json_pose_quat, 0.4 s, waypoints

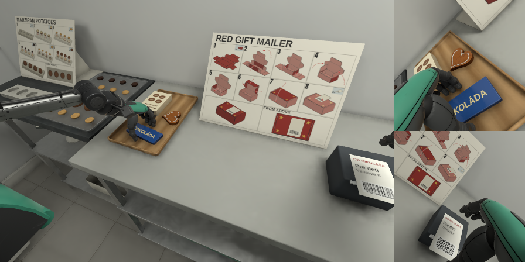R 428 -217 1042, 15 0 -99, 99 0 15, 96, tips 15 -12 123, 21 106 124, 4 106 125, -13 107 122, -28 103 103. L 478 390 898, 0 0 -100, -98 18 0, 68, tips 15 -6 125, 21 -88 126, 4 -88 125, -12 -89 121, -27 -91 109. Base. Head 22 38. Camera 124 32 1325, 66 29 -69, 37 -93 -4
{"right": {"position": [0.428, -0.217, 1.042], "rotation": [0.053, 0.704, 0.706, 0.052], "gripper": 0.096, "thumb": [0.015, -0.012, 0.123], "index": [0.021, 0.106, 0.124], "middle": [0.004, 0.106, 0.125], "ring": [-0.013, 0.107, 0.122], "little": [-0.028, 0.103, 0.103]}, "left": {"position": [0.478, 0.390, 0.898], "rotation": [0.001, 0.640, -0.769, -0.002], "gripper": 0.068, "thumb": [0.015, -0.006, 0.125], "index": [0.021, -0.088, 0.126], "middle": [0.004, -0.088, 0.125], "ring": [-0.012, -0.089, 0.121], "little": [-0.027, -0.091, 0.109]}, "base": [0.000, 0.000, 0.000], "head": [0.383, 0.665]}

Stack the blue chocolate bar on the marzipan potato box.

{"right": {"index": [0.021, 0.105, 0.124], "little": [-0.028, 0.104, 0.102]}, "left": {"position": [0.477, 0.389, 0.891], "rotation": [0.001, 0.640, -0.769, -0.003], "gripper": 0.052, "thumb": [0.015, -0.011, 0.125], "index": [0.021, -0.085, 0.126], "middle": [0.004, -0.087, 0.125], "ring": [-0.012, -0.086, 0.121]}, "head": [0.382, 0.665]}
